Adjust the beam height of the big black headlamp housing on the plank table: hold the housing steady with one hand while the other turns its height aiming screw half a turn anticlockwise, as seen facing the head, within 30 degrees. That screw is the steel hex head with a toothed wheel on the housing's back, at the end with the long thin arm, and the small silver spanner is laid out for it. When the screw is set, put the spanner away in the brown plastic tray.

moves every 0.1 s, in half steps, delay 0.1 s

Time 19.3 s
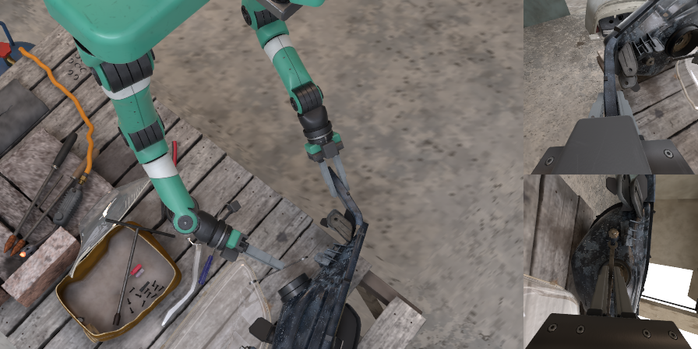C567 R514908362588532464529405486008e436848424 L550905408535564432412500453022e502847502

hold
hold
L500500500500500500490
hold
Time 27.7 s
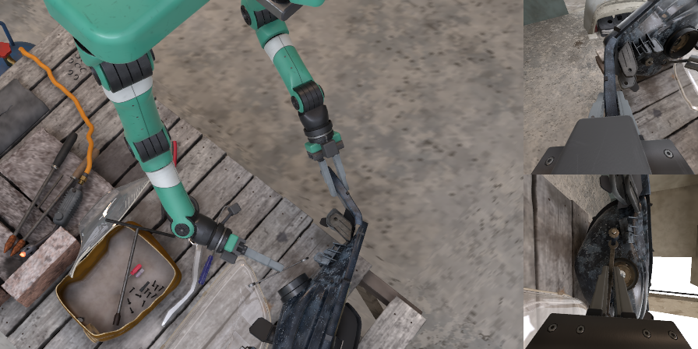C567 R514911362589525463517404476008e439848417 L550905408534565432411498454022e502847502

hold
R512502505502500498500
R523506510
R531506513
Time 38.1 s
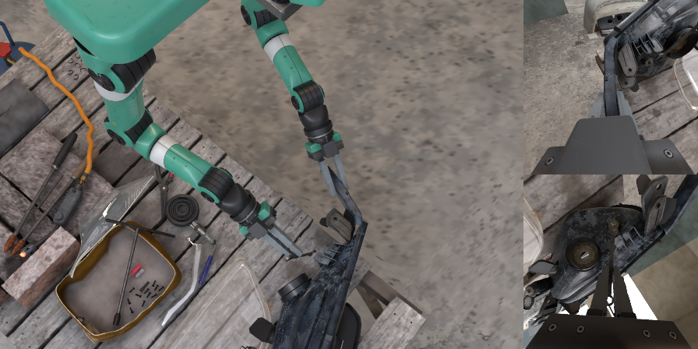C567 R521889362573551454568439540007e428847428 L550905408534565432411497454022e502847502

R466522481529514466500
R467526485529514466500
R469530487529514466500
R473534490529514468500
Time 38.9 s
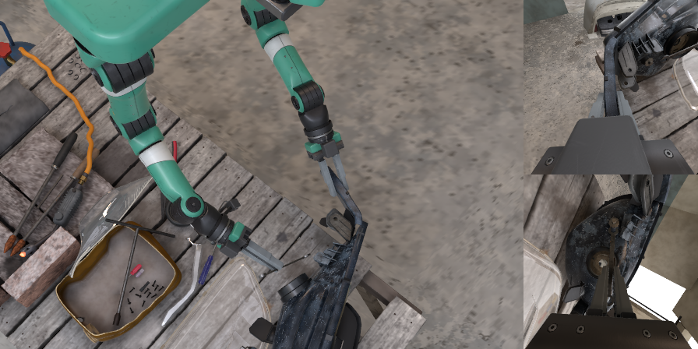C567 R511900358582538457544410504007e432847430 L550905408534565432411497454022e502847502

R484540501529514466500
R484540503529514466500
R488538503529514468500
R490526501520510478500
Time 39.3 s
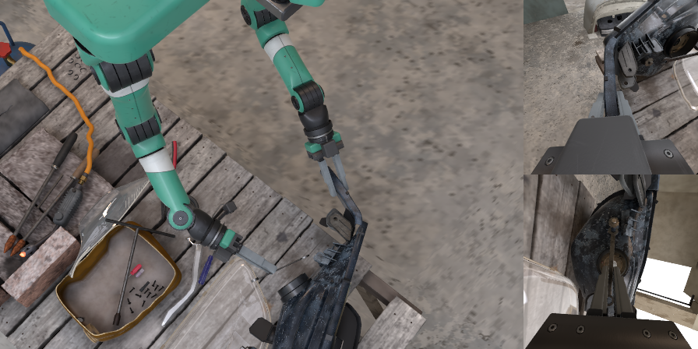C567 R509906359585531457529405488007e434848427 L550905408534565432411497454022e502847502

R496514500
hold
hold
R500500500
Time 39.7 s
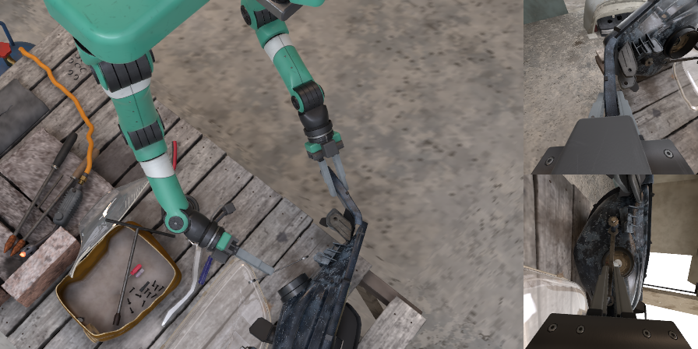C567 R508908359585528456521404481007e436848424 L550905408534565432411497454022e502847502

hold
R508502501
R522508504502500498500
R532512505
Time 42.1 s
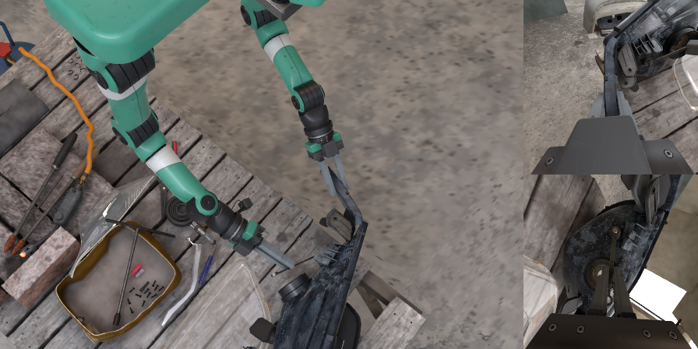C567 R520902361580542457551415512008e432848426 L550905408533565432411497454022e502847502

R518476506478490522500
R517476508478490522500
R519478508478490522500
R519478508478488522500
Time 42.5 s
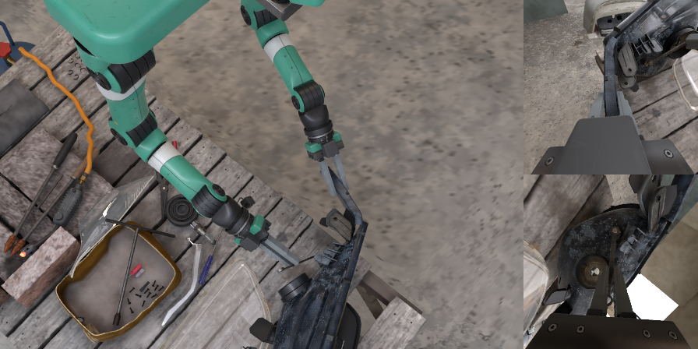C567 R522899361576546455561424525008e431848426 L550905408533565432411497454022e502847502

R519480510478488522500
R521480510478488522500
R521482510478490522500
R521482512478490522500
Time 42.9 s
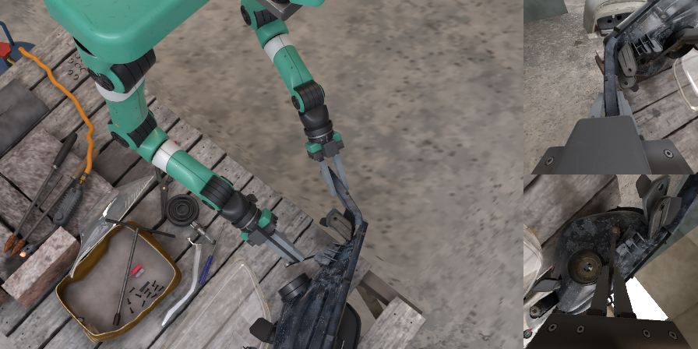C567 R524896363573551454568437537008e431848425 L550905408533565432411497454022e502847502

R521484512478490522500
R523484512478490522500
R523486512478488522500
R523486512478488522500
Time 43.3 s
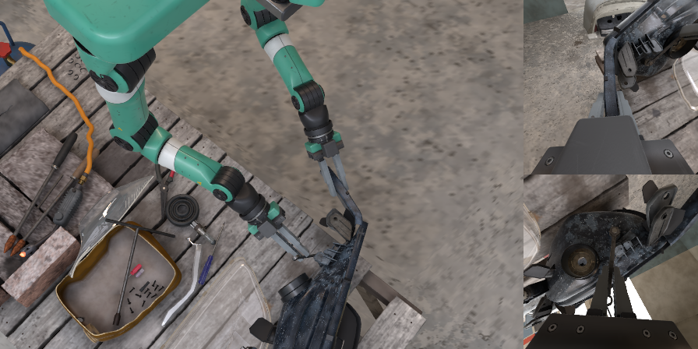C567 R527894364568554451573451548008e432848423 L550905408533565432411497454022e502847502

R523488514478488522500
R523488514478490522500
R525490514478490522500
R521492512482490518500
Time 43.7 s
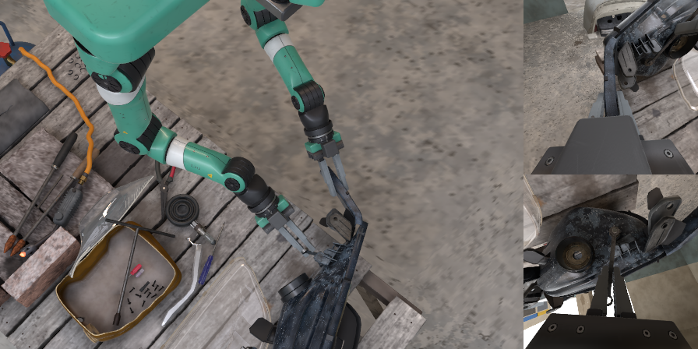C567 R530892367564556447576468557008e434848422 L550905408533565432411497454022e502847502

hold
R504498500500498498500
R493504493514506483500
R485502489520508478500
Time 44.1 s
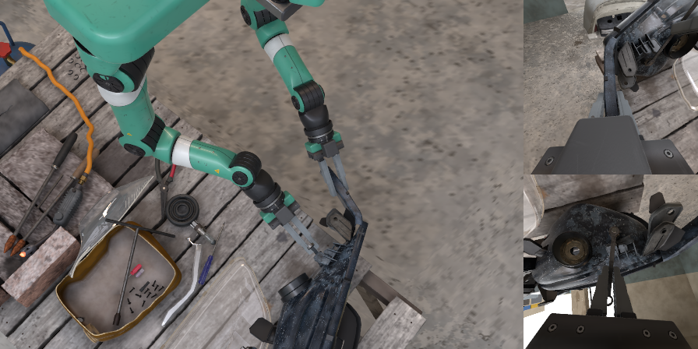C567 R531891367563557447575473560007e436848421 L550905408534565432411497454022e502847502

R485496489
R487484491
R486474495502502498500
R484468495502502498500
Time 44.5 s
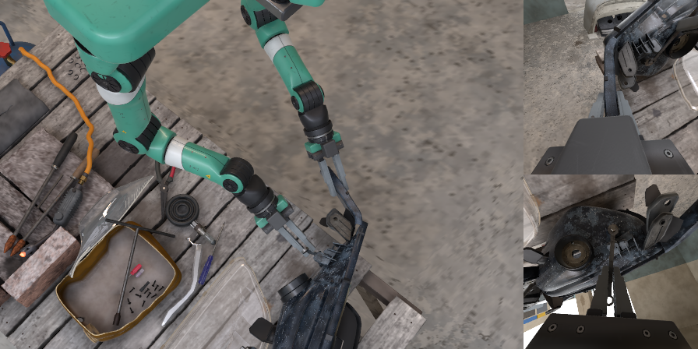C567 R529890366566556449575464556007e434848422 L550905408534565432411497454022e502847502

R482464496
R486470497
R490480499
hold
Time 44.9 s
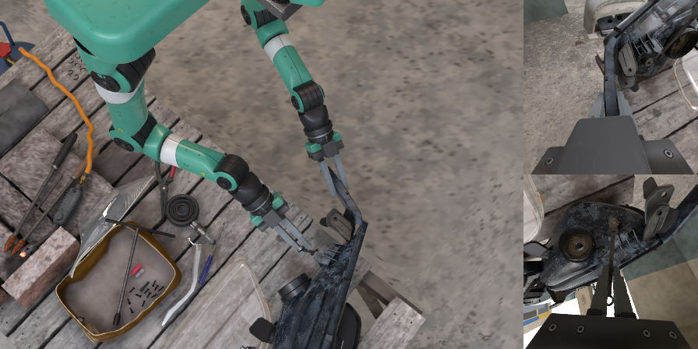C567 R527885365566556449575462555007e431848423 L550905408534565432411497454022e502847502

hold
hold
R470514503513500493500 L502500498500500498528
R439526509527502486500
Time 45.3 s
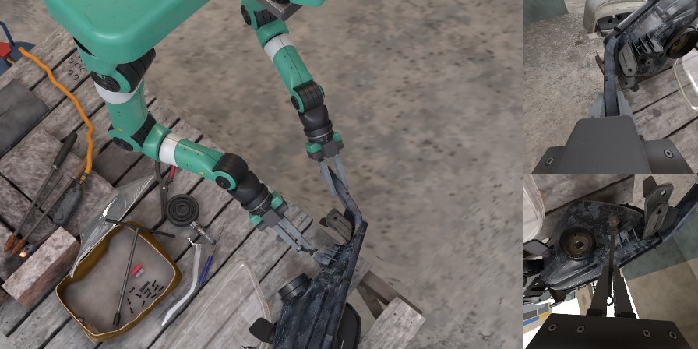C567 R526884365566556449575462555007e431848423 L550905408534565432411497454022e502847502

R415526512536508477500
R415512510535514471500
R423498503531522469500 L500500502
R430490492527526468500 L500496504
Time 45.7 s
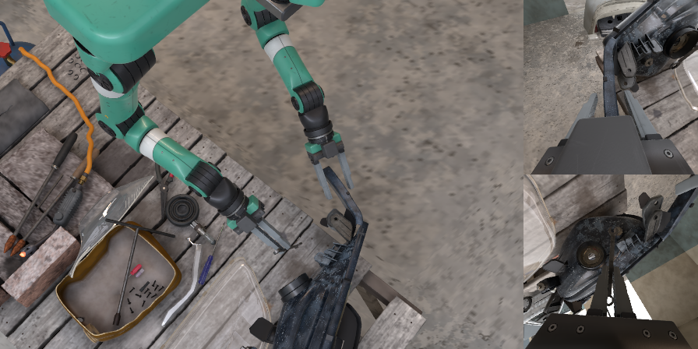C567 R514888367570556457571444543007e424846431 L550905408534565432411498454050e502847502

R435490482525530470500 L495472514
R440492477525534472500 L490446525498500500500
R442500471524538476500 L485424535494500497500
R443506467524540478500 L482416541489500493500
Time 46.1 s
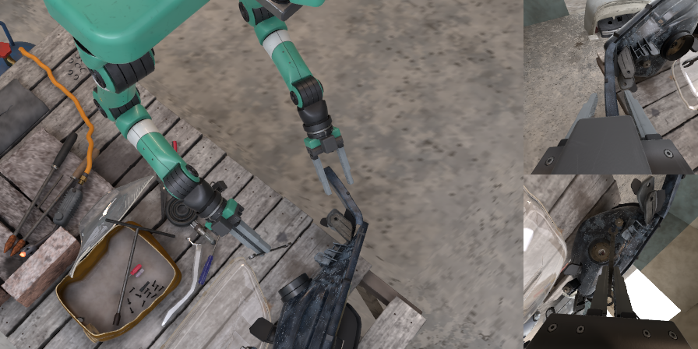C567 R502886364571551452565426518007e422844442 L549898411534564431411498454050e499847506

R445512463524540482500 L482412539481500490500
R445518463526540484500 L481410538475500488500
R445520463526540484500 L481408536471500485500
R443520463526540484500 L481412532473500486500
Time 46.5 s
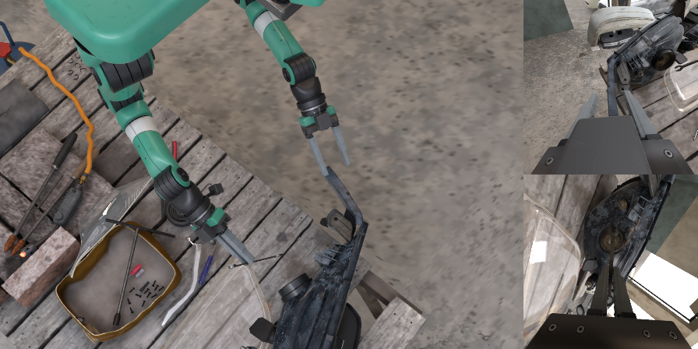C567 R494888358565551444560420496007e424843444 L546885416537555425411498454050e495844514

R443520465524540484500 L488436523479500488500
R443522467524540484500 L493464511
R442522471522542482500
R442520473522542482500
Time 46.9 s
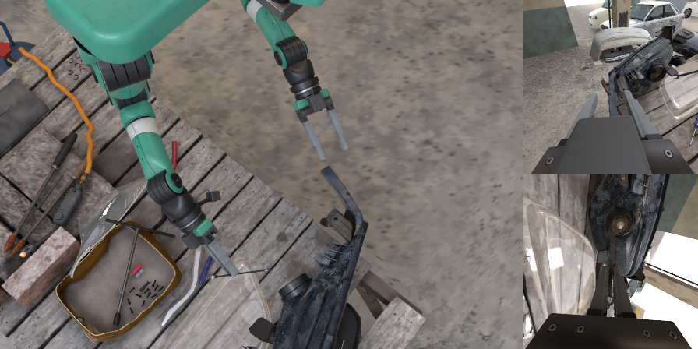C567 R485892352557554438548417472007e427843446 L544875420541545420411498454050e491840523

R440520475522542482500
R440520477522542482500
R440520477520542480500
R439520481520542480500
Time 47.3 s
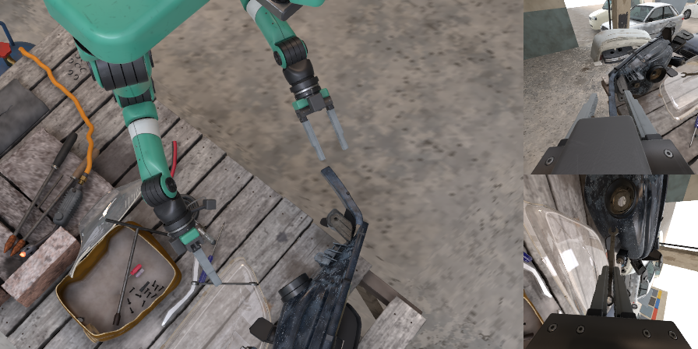C567 R476895348548556433530417452007e430843446 L544875420541544420411498454050e491839523

R439520483518542480500
R439520487518542480500
R439520489516542479500
R439520490516542477500
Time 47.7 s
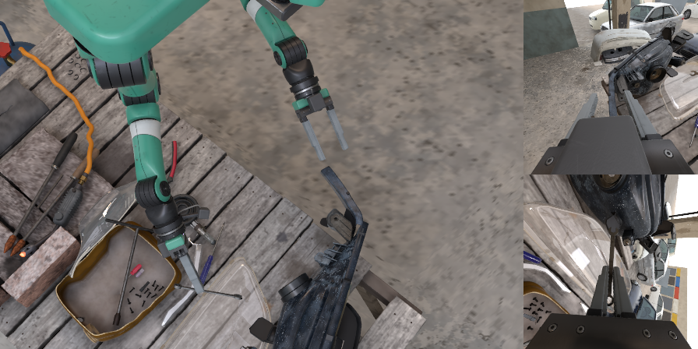C567 R466898345538559429508421439007e434843447 L544875420541544420411498454050e491839523

R439520490516542477500
R438520492516542477500
R438518494514542477500
R440518499512542477500
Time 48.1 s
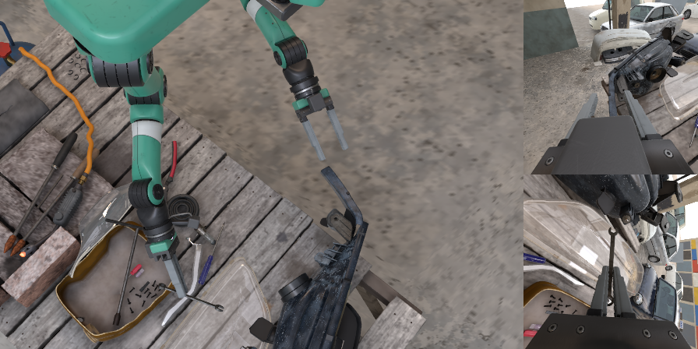C567 R456901344528561426482428433007e437843447 L544875420541544420411498454050e491839523

R440520501512542477500
R442520503512542477500
R441520505512542477500
R441518505510544477500
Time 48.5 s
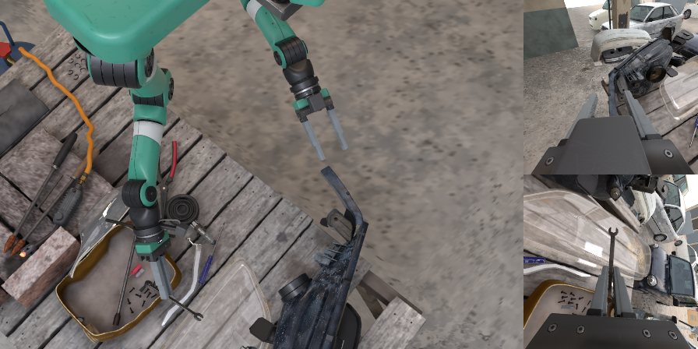C567 R446905343519563425457437435007e441844447 L544875420541544420411498454050e491839523

R441518509510544477500
R443518509508544477500
R443518511508542477500
R445518513506542476500
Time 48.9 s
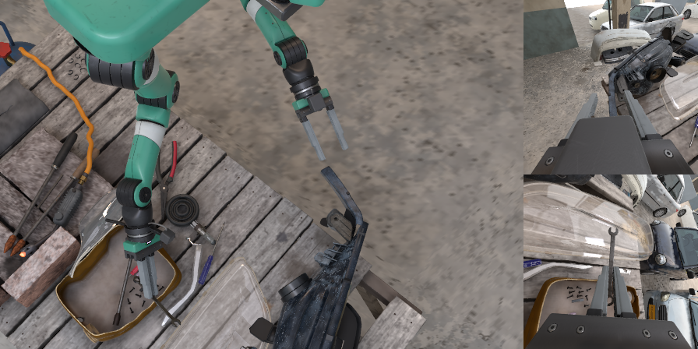C567 R437908345510566425435448446007e444844446 L544875420541544420411498454050e491839523

R444518515506544476500
R446518517506544476500
R446518519506544476500
R448518519504544476500
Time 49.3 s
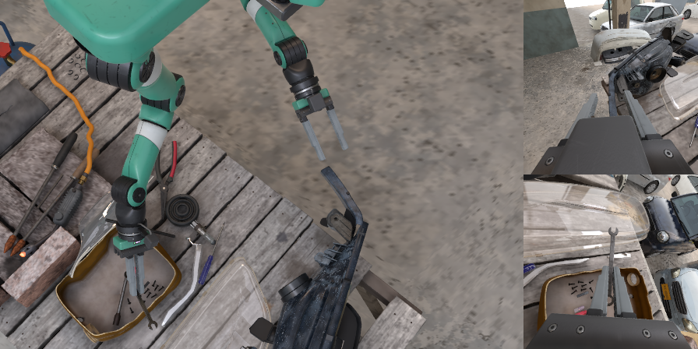C567 R427911347500568427415461464007e447844444 L544875420541544420411498454050e491839523

R448518521504544476500
R450518524502544478500
R452518526502544478500
R454518526502544478500
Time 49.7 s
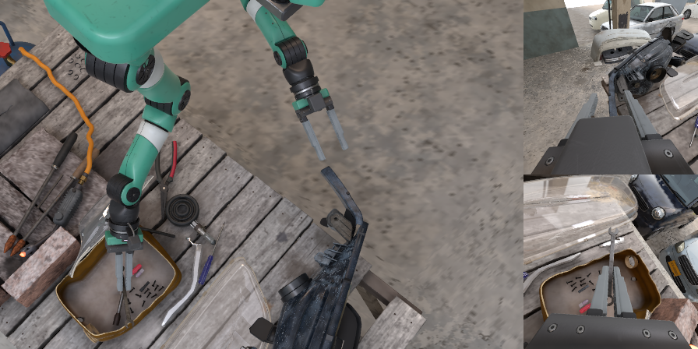C567 R419914350492570429405472484007e449844443 L544875420541544420411498454050e491839523

R453518528502544476500
R455516528500544476500
R455516530500544478500
R457516532498544478500
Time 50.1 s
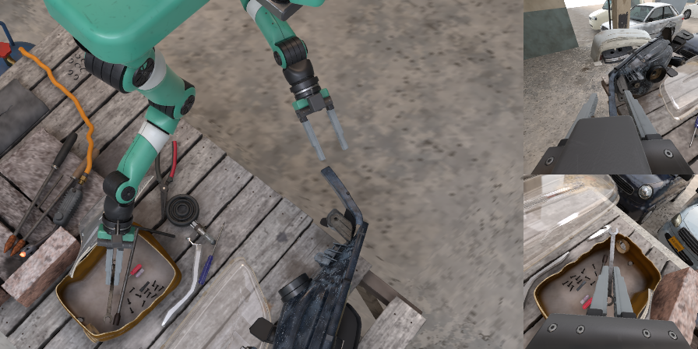C567 R412916355484572432401486508007e452844441 L544875420541544420411498454050e491839523

R459518532498544478500
R463516533498542480500
R474512524499532486500
hold
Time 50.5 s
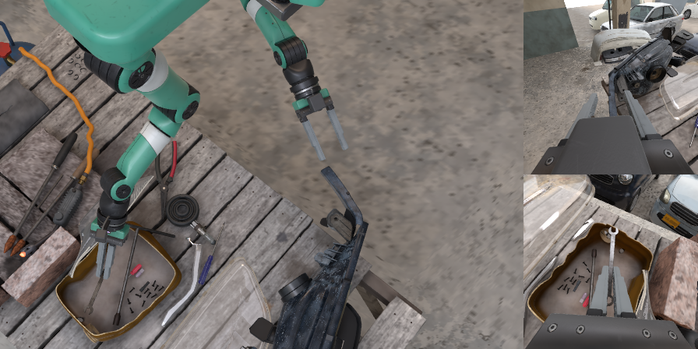C567 R405919360477574436405498532007e454844439 L544875420541544420411498454050e491839523

hold
hold
hold
R500520498506498497500
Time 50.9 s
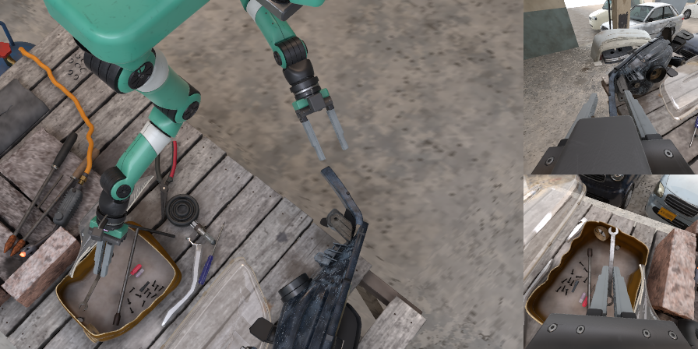C567 R404920361475574438407500537007e455844439 L544875420541544420411498454050e491839523

R500540498513498493500
R500558498519498492500
R500562498521500490500
R500564500523500490500
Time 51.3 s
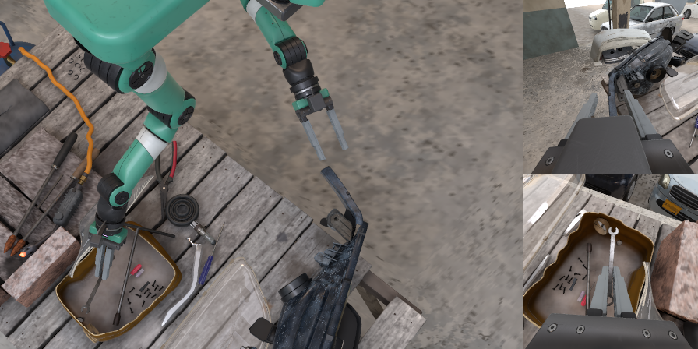C567 R404926360478579443407501536007e452845437 L544875420541544420411498454050e491839523

R498562500523502492500
R498556502518500496500
R500548502
R500538502504500498500
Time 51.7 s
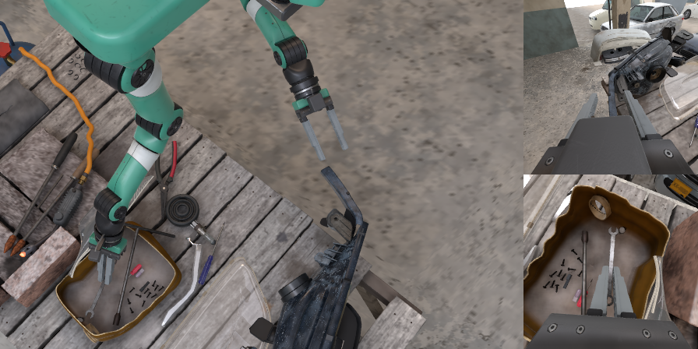C567 R404936360481586453407500536007e445847431 L544875420541544420411498454050e491839523

R500530500
R500522500
R500516500
hold
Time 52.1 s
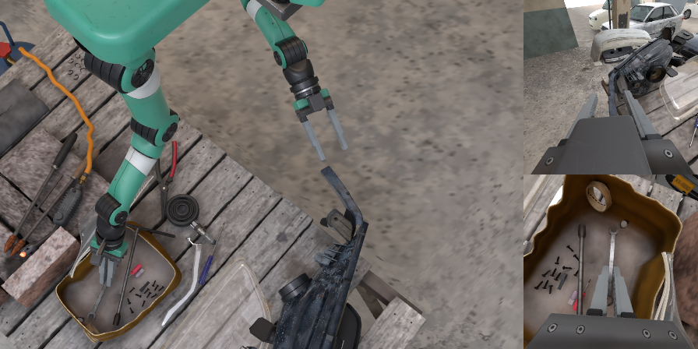C567 R404941360482586453407500537008e443848427 L544875420541544420411498454050e491839523

R500506502
hold
hold
hold
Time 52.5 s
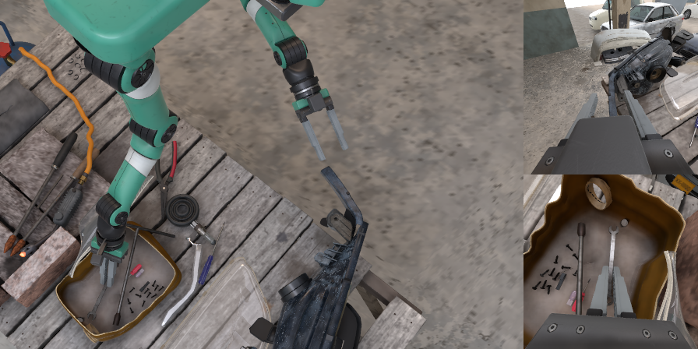C567 R404942360482586453407500536007e442848427 L544875420541544420411498454050e491839523

R500502500500500500516
hold
hold
hold
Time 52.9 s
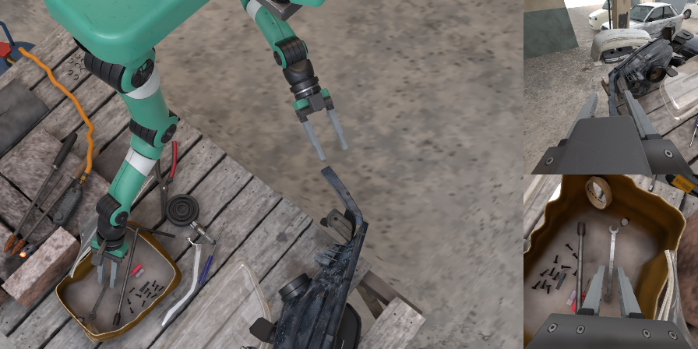C567 R404942361482586453407500536023e442848426 L544875420541544420411499454050e491840523

R500494500
R500468500496500502500
R500438500492500503500
R500414500488500505500
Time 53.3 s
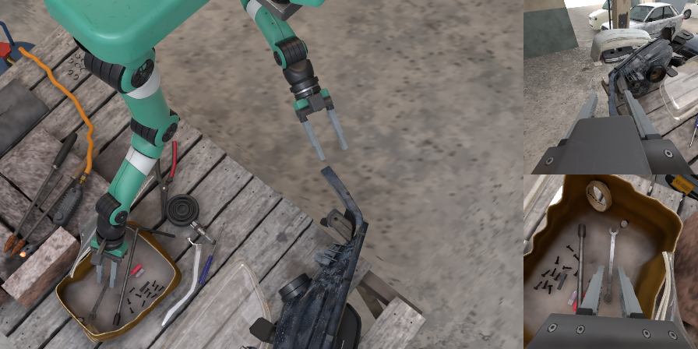C567 R404940360481586452407500536023e443848427 L544875420541544420411498454050e491840523

R500404500483500507500
R500402500479500508500
R500400500477500508500
R502400502477500510500
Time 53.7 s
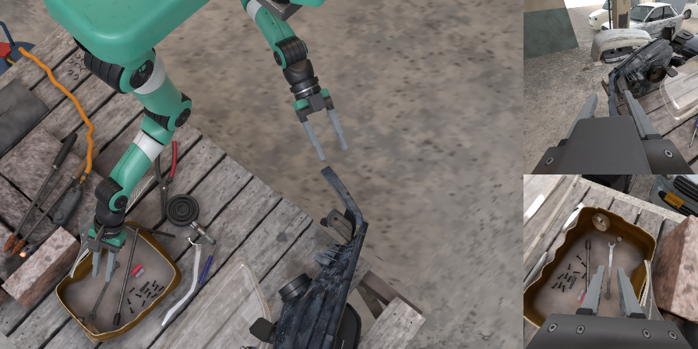C567 R404925361479580445407500537023e450846435 L544875420541544420411499454050e491840523

R502404500477500510500
R502430500483500509500
hold
hold
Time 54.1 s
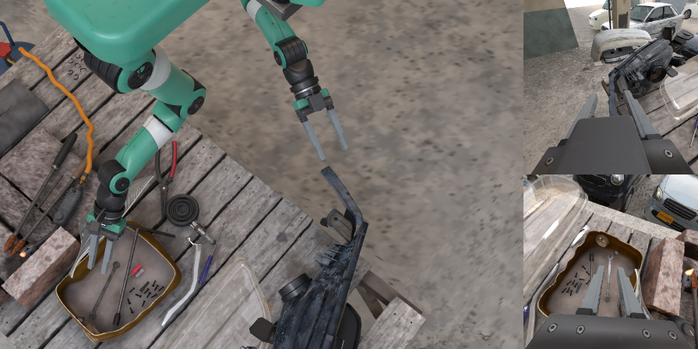C567 R404910361475573436407500537023e458842442 L544875420541544420411499454050e491839523

hold
hold
hold
hold
